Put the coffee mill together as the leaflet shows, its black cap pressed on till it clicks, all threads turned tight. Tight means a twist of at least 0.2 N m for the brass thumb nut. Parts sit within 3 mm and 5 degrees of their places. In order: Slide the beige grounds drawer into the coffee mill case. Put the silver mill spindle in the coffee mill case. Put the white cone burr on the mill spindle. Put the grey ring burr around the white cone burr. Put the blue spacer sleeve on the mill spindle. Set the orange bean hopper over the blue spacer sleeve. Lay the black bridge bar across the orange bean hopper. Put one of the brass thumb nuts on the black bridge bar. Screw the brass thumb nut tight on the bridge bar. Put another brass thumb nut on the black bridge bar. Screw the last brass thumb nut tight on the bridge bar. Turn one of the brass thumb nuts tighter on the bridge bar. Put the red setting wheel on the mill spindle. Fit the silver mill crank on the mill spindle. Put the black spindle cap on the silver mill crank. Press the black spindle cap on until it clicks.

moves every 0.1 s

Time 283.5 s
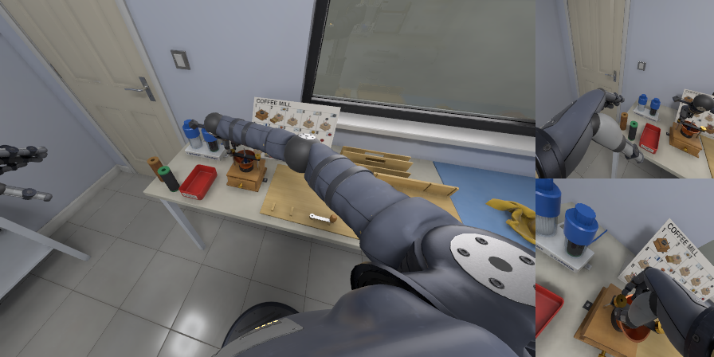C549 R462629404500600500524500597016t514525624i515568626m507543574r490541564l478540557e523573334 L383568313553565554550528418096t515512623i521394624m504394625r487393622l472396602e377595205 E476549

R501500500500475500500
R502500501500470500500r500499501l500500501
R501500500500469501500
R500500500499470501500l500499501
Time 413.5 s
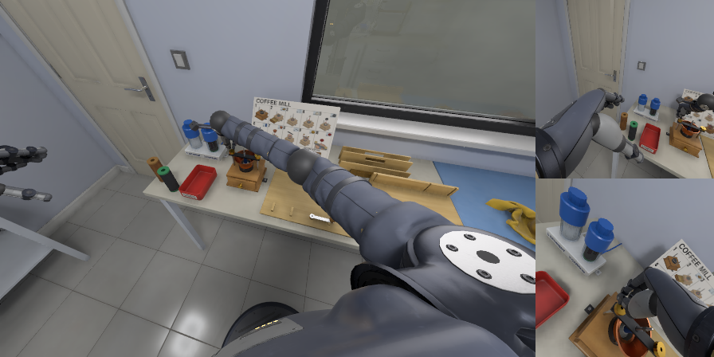C549 R459627406499600502500498600000t524551619i521556627m502550623r490543556l478542550e524582331 L383568313553565554550528418096t515512623i521394624m504394625r487393622l472396602e377595204 E476549

Rt495511493i499482493m503493496
Rt494506495i497486495m504495497l500500501
Rt493502498i494490497m503497499r500500501l501500502
Rt494501498r500499502l501499502
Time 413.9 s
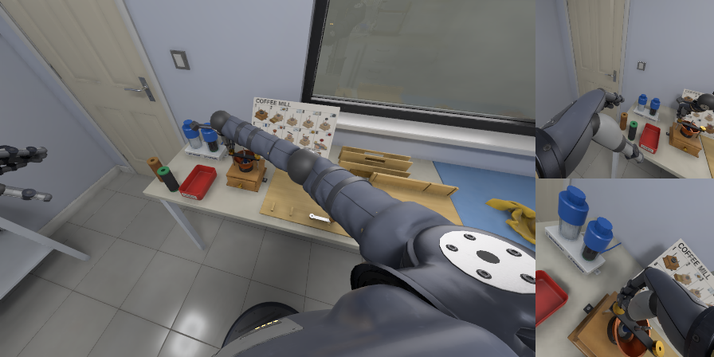C549 R459627406500600502500498600000t522547619i522555627m506551623r490543557l478542552e524582331 L383568313553565554550528418096t515512623i521394624m504394625r487393622l472396602e376595204 E476549

Rt495502497i499490497m500496498
Rt495497499i500497499m500501499r500500502l501499502
Rt494483502i502512502m501512501r500500503l501499504
Rt495474504i502523502m500516502r500499503l500499503
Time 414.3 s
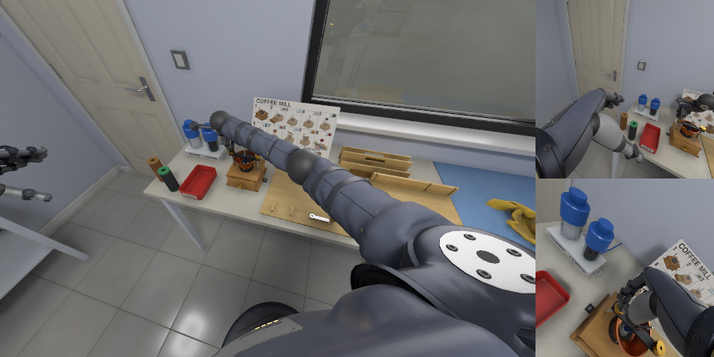C549 R459627406499600502500498600003t517540619i523558627m506558624r490542560l479540555e524582331 L383568313553565554550528418096t515512623i521394624m504394625r487393622l472396602e377595204 E476549

Rt497475504i501521502m500518502r500497504l501498503
Rt498478504i500516500m500512501r500498504l500498503
R502504500t499486503i500506499 L501500502
Rt500497501i500501498r500500502
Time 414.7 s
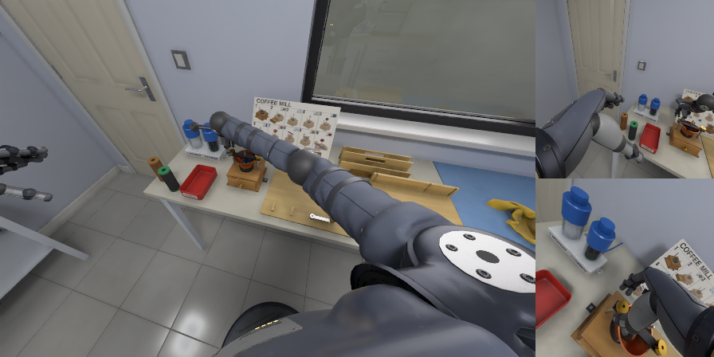C549 R459628406499600502500498600046t515514623i524578628m506573625r490540564l479538558e525582331 L383568313553565554550528418096t515512623i521394624m504394625r487393622l472396602e377595205 E476549

Rt500503500i500497498r500500502l500501501
Rt500505500
Ri500498499
Rr500501500l500501501
hold
